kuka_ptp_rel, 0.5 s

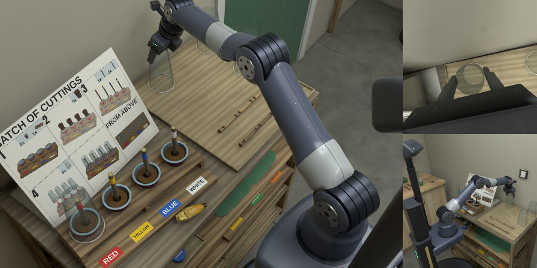R joints 9 63 34 8 60 -21, 785 -81 141, 40 7 -91, 17 -99 0, 63. Torso joints 492. Base. Camera -74 600 1139, 43 -44 -79, -71 -71 1

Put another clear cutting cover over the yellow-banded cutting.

PTP_REL {A1 -0.07, A2 -2.14, A3 0.36, A4 -0.07, A5 1.79, A6 0.10}
GRIP(58.5)
